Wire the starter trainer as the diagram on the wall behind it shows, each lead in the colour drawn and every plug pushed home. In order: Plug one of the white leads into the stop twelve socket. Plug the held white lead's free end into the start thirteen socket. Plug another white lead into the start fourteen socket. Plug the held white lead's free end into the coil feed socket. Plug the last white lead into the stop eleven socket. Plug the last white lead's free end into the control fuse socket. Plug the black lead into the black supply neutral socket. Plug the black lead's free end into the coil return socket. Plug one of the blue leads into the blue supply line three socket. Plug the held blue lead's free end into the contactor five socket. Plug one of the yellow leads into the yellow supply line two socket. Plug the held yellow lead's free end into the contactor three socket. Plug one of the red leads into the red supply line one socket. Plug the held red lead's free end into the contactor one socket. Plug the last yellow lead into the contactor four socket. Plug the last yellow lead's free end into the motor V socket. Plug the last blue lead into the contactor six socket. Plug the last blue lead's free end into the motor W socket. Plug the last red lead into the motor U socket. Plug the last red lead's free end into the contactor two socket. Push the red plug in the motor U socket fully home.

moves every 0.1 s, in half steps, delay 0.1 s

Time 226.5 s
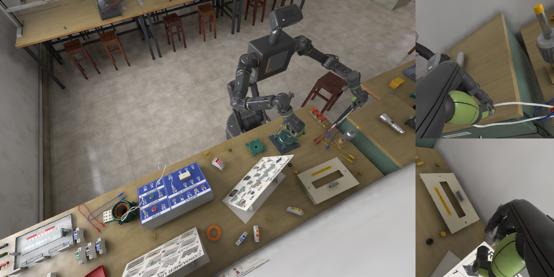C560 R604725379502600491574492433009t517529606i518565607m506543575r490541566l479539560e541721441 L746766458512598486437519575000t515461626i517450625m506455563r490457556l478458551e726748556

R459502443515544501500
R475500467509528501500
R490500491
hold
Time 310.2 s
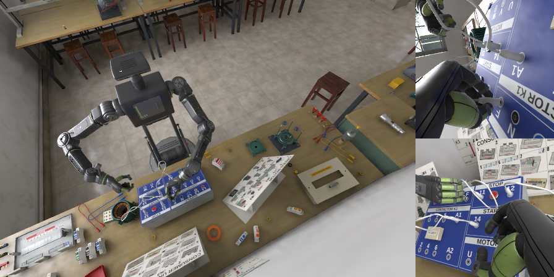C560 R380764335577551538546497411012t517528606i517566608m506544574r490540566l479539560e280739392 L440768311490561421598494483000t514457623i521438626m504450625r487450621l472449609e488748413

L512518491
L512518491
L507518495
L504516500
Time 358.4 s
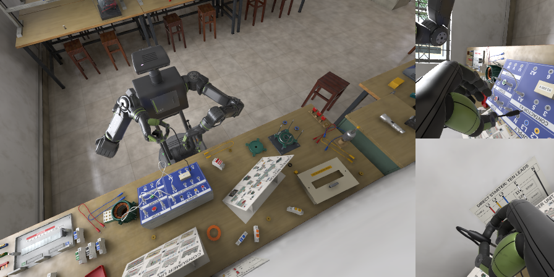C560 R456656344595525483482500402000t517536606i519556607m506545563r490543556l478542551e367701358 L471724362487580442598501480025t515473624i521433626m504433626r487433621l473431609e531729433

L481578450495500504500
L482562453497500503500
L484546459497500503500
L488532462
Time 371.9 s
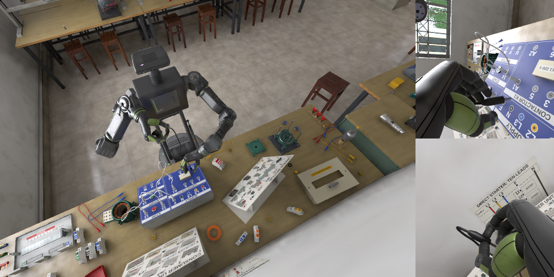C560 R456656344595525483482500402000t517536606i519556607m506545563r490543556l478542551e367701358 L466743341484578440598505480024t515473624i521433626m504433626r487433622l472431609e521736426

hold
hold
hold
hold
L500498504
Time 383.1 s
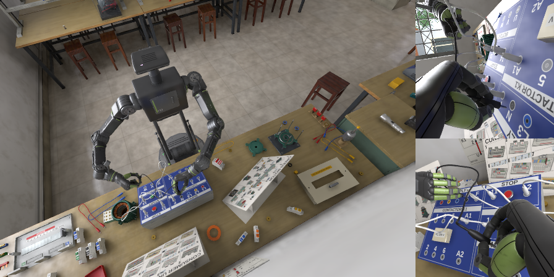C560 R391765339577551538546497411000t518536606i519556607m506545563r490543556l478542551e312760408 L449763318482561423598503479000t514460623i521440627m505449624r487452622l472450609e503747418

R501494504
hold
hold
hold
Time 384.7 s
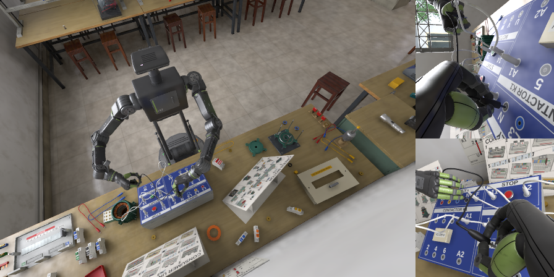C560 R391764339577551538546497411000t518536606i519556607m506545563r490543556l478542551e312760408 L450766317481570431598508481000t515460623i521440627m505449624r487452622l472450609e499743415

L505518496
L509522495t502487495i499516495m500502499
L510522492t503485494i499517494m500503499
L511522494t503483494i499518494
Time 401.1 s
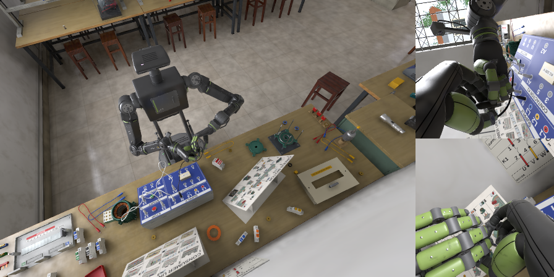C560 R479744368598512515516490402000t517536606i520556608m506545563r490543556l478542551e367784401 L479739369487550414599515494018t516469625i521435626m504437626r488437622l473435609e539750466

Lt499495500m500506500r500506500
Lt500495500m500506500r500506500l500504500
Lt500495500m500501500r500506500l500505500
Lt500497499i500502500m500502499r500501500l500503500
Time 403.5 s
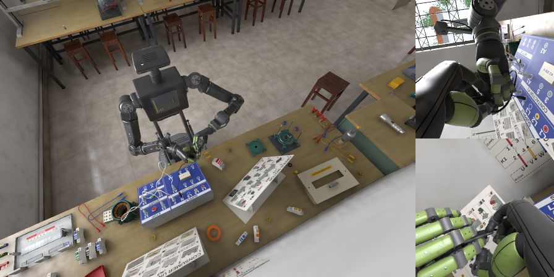C560 R476746367598512515516490402013t517527607i517568608m506544574r490540566l479539559e361784401 L479739369487550415599516494000t515456622i522437625m504449624r488447622l472445609e539750466

R426500485504504511500
R415492483507506519500i500499500e421460468 L492498501
R411484480511508530500 L460508502499500498500t502490496i499511497m501503499r500502500l500502500
R415484479517512539500 L425518505499502496500
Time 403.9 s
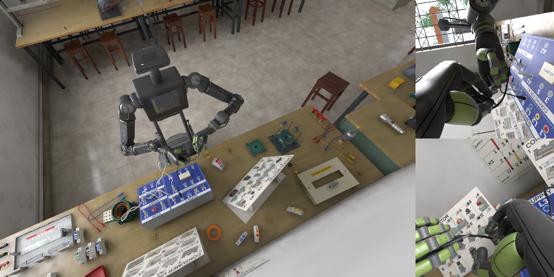C560 R460747363597523512513495401012t517528607i517566608m506544574r490540566l479539559e345776395 L478739369487550414599515494000t515455623i521436626m504449624r488447622l472445609e538750465

R417484478517512545500 L408522505498504494500
R417484478518510549500 L406524506498504494500
R415486479520508552500 L407528503498504494500
R410488483520506552500 L411532502500504494500
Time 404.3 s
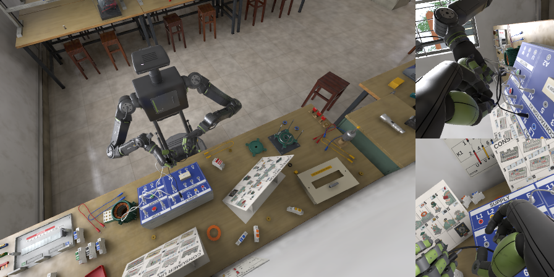C560 R441745357585552509504511401012t517528607i517566608m507544574r490540566l479539559e337760382 L459745369488550414599511492000t516455623i522436626m504450624r488449622l472447609e531756455

R404492483517502551500 L413536501500504494500
R396496486517496549500 L416538500498504494500
R389500491514488542500 L419544496497506493500
R388506498511480534500 L427550493499506492500
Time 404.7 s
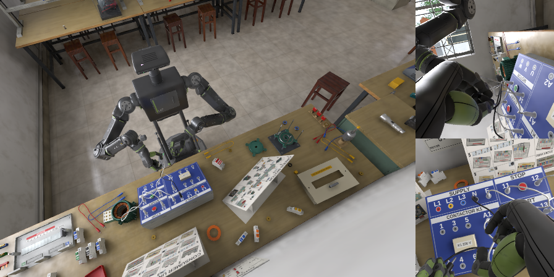C560 R419745354562577517497524403012t517528607i517566608m507544574r490540566l479539559e326745379 L440753368488550414599506489000t516455623i522436626m504450624r488449622l472447609e520763446

R396512503507476523500 L439552491497504493500
R409514509501474515500 L453550490498504494500
R424512509499474509500e412426578 L464544490498504494500
R446508510499478503500e441442563 L479534491
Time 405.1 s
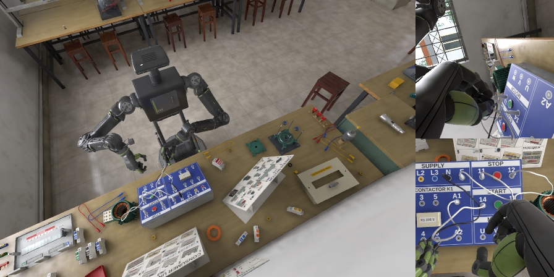C560 R397749355545585530510528405012t517528607i517566608m507544574r490540566l479539559e306731393 L427765365487549414599501486000t516455623i522436626m504450624r488449622l472447609e512768443

R465506509497482499500e473492542 L489528493499502496500
R471508509499484496500e493544533 L493526494
R469508509499484496500 L491524493499502498500
R467510510499484496500 L491524493501502497500
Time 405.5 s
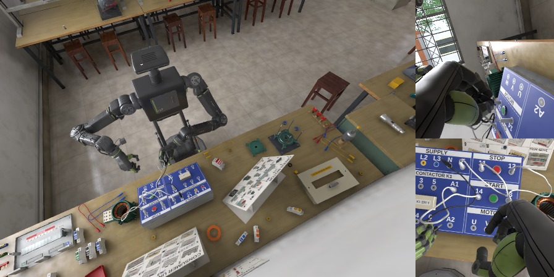C560 R388751357541584535524527407012t517528607i517566608m507544574r490540566l479539559e303736401 L425772363488549414599498485000t516455623i522436626m504450624r488449622l472447609e509770443

R466510511497482497500 L492526490499502496500
R449518517496470491500 L494544485498504494500
R431526526494458483500 L496562478498504494500
R424532531494452479500 L500558478498502494500
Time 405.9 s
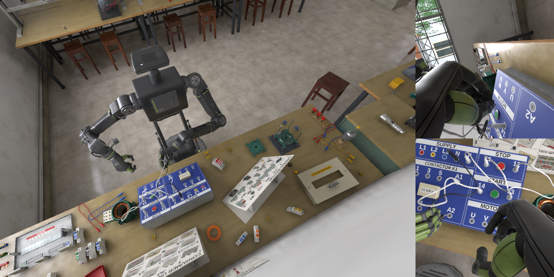C560 R378754360539583541542523412012t517528607i517566608m507544574r490540566l479539559e306752411 L423780360487549414598494482000t516455623i522436626m504450624r488449622l472447609e508770442

R432530530494454479500 L504544483
R461518521495470487500 L505524492
R488504509
hold
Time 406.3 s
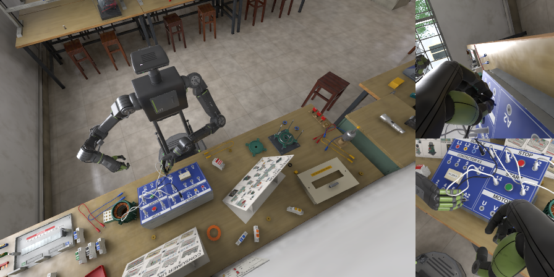C560 R366760365538579548566513426012t517528607i517566608m507544574r490540566l479539559e309760417 L423788356488549414598492482000t516455623i522436626m504450624r488449622l472447609e507771442

hold
hold
hold
hold
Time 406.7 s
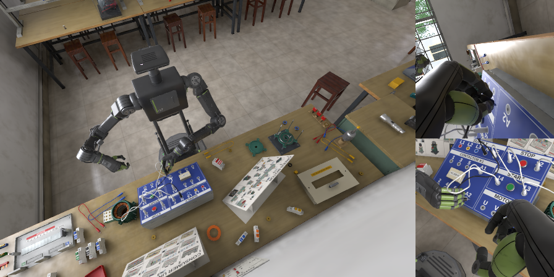C560 R366760365538579548566514426012t517528607i517566608m507544574r490540566l479539559e309759417 L423788357488549414598492482000t516455623i522436626m504450624r488449622l472447609e507771442

R503498503 L503498503
hold
hold
hold
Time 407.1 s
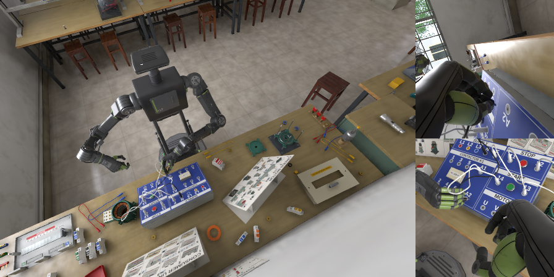C560 R366760365537579548566514426012t517528607i517566608m507544574r490540566l479539559e309759417 L424788357488549414598492482000t516455623i522436626m504450624r488449622l472447609e508771442

L501490502514496497500
L500484500526494495500
L500482500529492493500
L502486499529490493500
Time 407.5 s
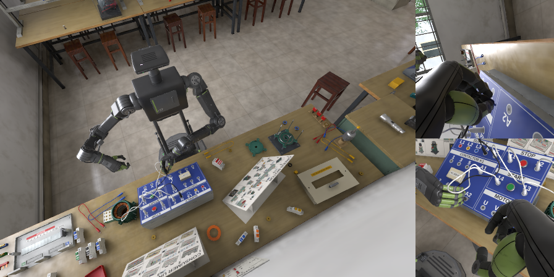C560 R366760365538579548566514426012t517528607i517566608m507544574r490540566l479539559e309759417 L424787357493561421598492484000t516455623i522436626m504450624r488449622l472447609e506768437

L503488497531490492500
L503488497531490492500
L503488497529490493500
L505490496529490493500
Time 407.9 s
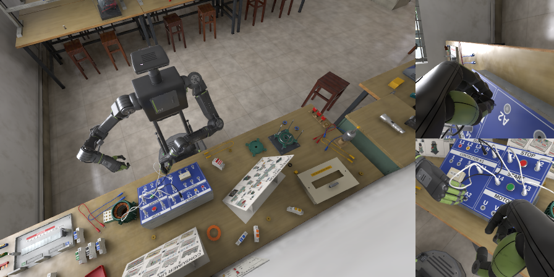C560 R366760365538579548566514426012t517528607i517566608m507544574r490540566l479539559e309759417 L424785356502578437599490490000t516455623i522436626m504450624r488449622l472447609e502763429

L504492494529490493500
L504494494530490495500
L504496494530490495500
L504496494528492494500
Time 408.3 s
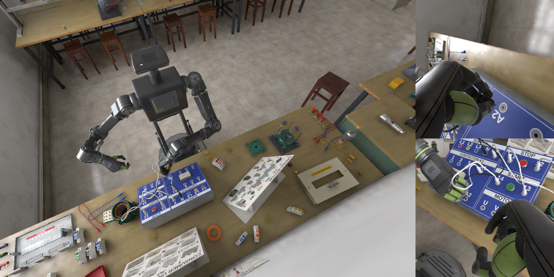C560 R366760365538579548566514426012t517528607i517566608m507544574r490540566l479539559e309759417 L425785356509590457599488495000t516455623i522436626m504450624r488449622l472447609e497757422

L503496497518496495500
hold
hold
hold
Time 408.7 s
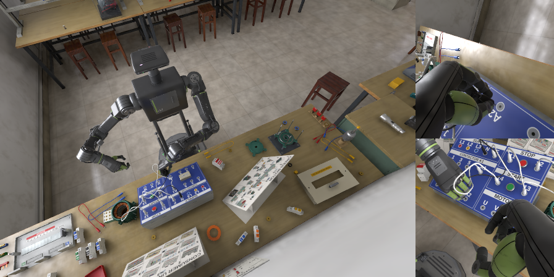C560 R366760365537579548566514426012t517528607i517566608m507544574r490540566l479539559e309759417 L426785355511593464599486495000t516455623i522436626m504450624r488449622l472447609e495755419

hold
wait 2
L501500504
hold
hold
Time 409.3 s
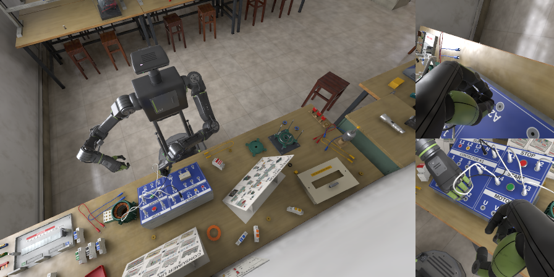C560 R366760365538579548566514426012t517528607i517566608m507544574r490540566l479539559e309759417 L426785356511593464599486495000t516455623i522436626m504450624r488449622l472447609e495755420

hold
L502502499506496493500
L502504499510492488500
L500504500508492488500
L500506500506496493500
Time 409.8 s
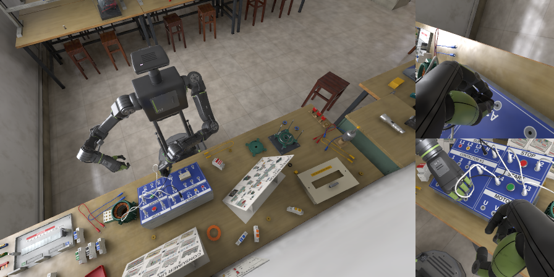C560 R366760365538579548566514426012t517528607i517566608m507544574r490540566l479539559e309759417 L426786355518593469598481498000t516455623i522436626m504450624r488449622l472447609e493753417

L503506501e501486491
L503504501e508486493
Le505492496
hold
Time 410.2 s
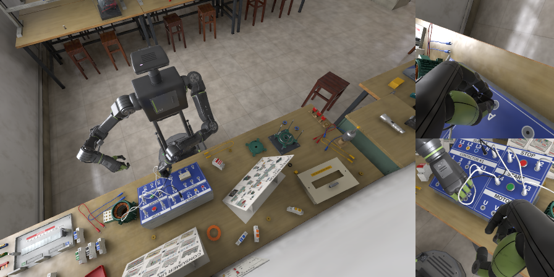C560 R367760365538579548566514426012t517528607i517566608m507544574r490540566l479539559e308759417 L426787355520594471598479499000t516455623i522436626m504450624r488449622l472447609e494751416

hold
L501502497497504508500
L500506496493508515500
L502506495495506515500
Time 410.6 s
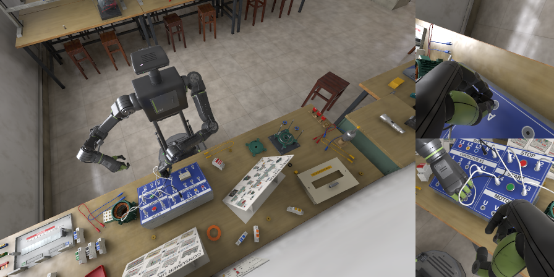C560 R366760365538579548566514426012t517528607i517566608m507544574r490540566l479539559e308759417 L426788354516594469598483497000t516455623i522436626m504450624r488449622l472447609e495753418

L503508497497504510500t501488495i499512497m500503499
L502510495t501486494i499513496
L502512495t501484493i499514495m500504498
L503512497
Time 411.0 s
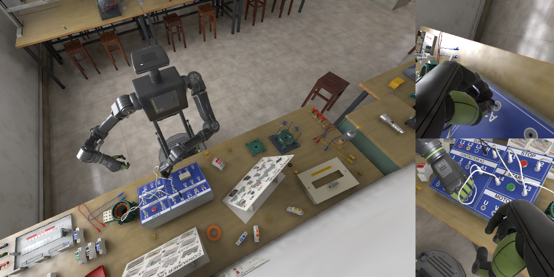C560 R366759365538579548566514426012t517528607i517566608m507544574r490540566l479539559e309759417 L426788354509594467599489495000t516454622i522436626m504449625r488449622l472447609e495754419

hold
hold
hold
L501512497500496489500
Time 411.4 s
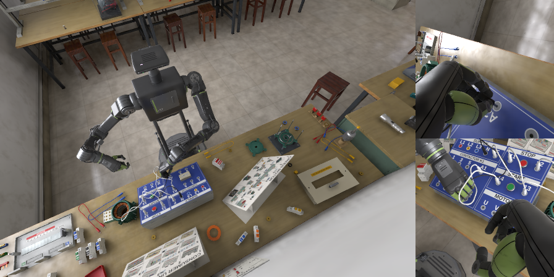C560 R366759365538579548566514426012t517528607i517566608m507544574r490540566l479539559e308759417 L426788354509594467599489495000t515453622i522436626m504449625r488449622l472447609e495754419

L499514496499492481500
R502498499 L498516494500490477500e481474479
L500518494499490475500e484462474
L502518493501490474500e481458473
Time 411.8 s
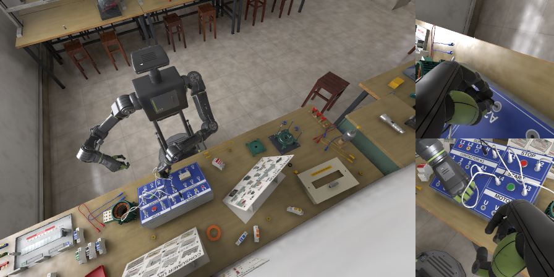C560 R366759365538579548566514426012t517528607i517566608m507544574r490540566l479539559e308759417 L424789353522592467597477500000t515452622i523436626m503449625r488449622l472447609e492748414

L502518493502490476500e477458474
L502516493500490477500e473456474
L502518493499488475500e471460479
L503520490499488475500e461470481
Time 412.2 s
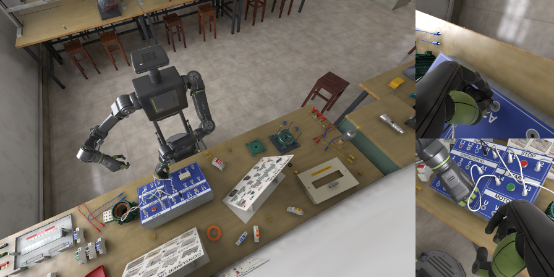C560 R367759365537579548566513426012t517528607i517566608m507544574r490540566l479539559e309759417 L424789353539587469592461506000t515452622i523436626m504450624r488449622l472447609e487739409

L502520489500490477500
L506522487500492483500
L507520489500494489500
L508522488
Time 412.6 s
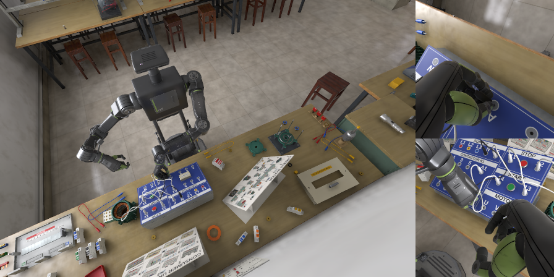C560 R366759365538579548566513426012t517528607i517566608m507544574r490540566l479539559e309759417 L423790353553580472585448512000t515455623i523439625m504452624r488449622l472447609e481736407

L508524488
L510522488499500498500
hold
L510510492
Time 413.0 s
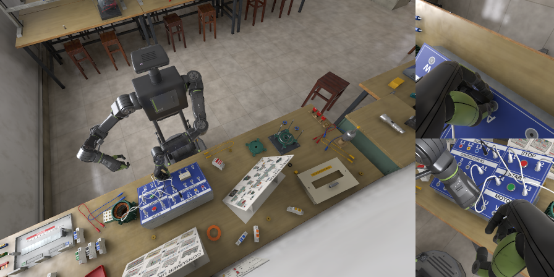C560 R366759365538579548566514426012t517528607i517566608m507544574r490540566l479539559e309759417 L423792352554580473584447512000t515457624i522443623m504452623r488449622l472447609e480736407

hold
hold
hold
hold
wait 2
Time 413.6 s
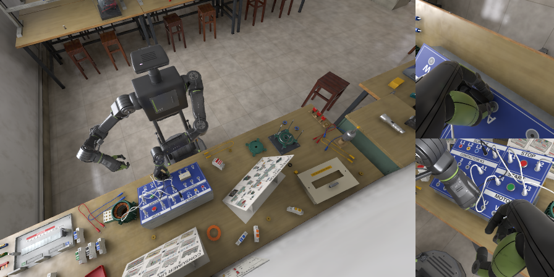C560 R366759365538579548566513426012t517528607i517566608m507544574r490540566l479539559e309759417 L423792352554579472584447512000t515457624i522443623m504452623r488449622l472447609e480736407

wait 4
L509504495
L507498497
hold
hold
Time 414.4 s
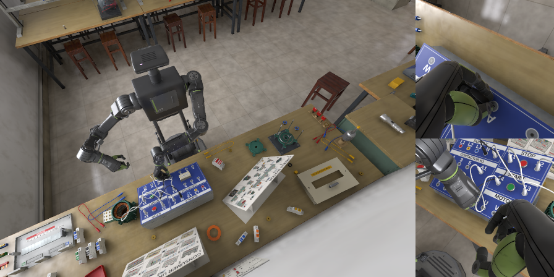C560 R366759365538579548566514426012t517528607i517566608m507544574r490540566l479539559e309759417 L423792352554579473584447512000t515456624i522441624m504451624r488449622l472447609e480736407

hold
R508458503489492493500t499494500i499506500 L508480510501502504500
R514418503476486488500 L510462522503504507500
R524402502469484486500 L515452529505506513500t502485494i498508498m501502499e546476502
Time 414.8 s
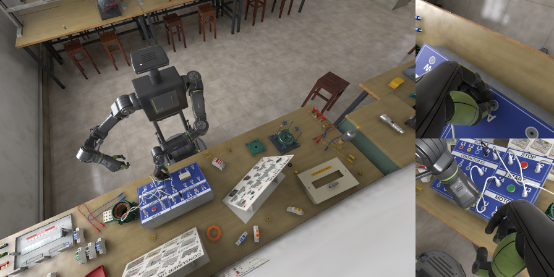C560 R367754365538581545569507428016t517525607i517569608m506544574r490540566l479539559e309758414 L424789353552581473585448511000t515456623i522440625m504451624r488449622l472447609e484735407

R531406503469482486500t500498500 L523454532505508519500t502483493i498510497m501503499e560472505
R540412504469482486500 L530456534507510523500t502485494i499509497e567482513
R549420501468484484500 L534458534507510523500t502483493i499511497
R561428498470484483500 L536458533503510525500t502482492i499512496m500504498r500501500l500501500
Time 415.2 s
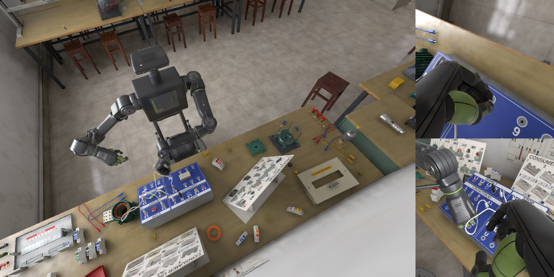C560 R375735364542585531577484438021t517522607i517572608m506544574r490540566l479539559e308752405 L428780360539588473592461503000t516455623i522439625m504450624r488449622l472447609e498732410

R568434498471484485500 L538460533501510525500
R575444495471484485500 L541460534499510526500
R581452493473484485500 L541458534497512525500e561522543
R585460493475486486500 L542460531494510524500e556524547
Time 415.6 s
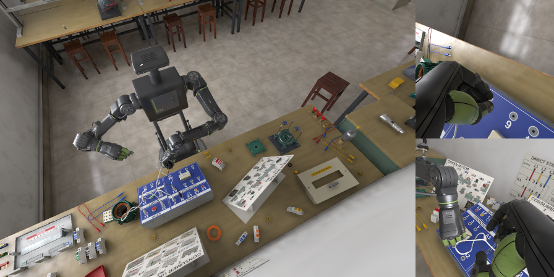C560 R390722362548586518581464454021t517522607i517572608m506544574r490540566l479539559e309743396 L436772366519593470598479496000t515455623i522440625m504451624r488450622l472448609e513735419

R587466493476488488500 L546462530491510523500
R589470492476490488500 L547462529486510520500
R592476489476490488500 L547464527486508518500t502485493i498511497m501503499
R595480490478488487500 L546464525483508517500t501487494i498509497
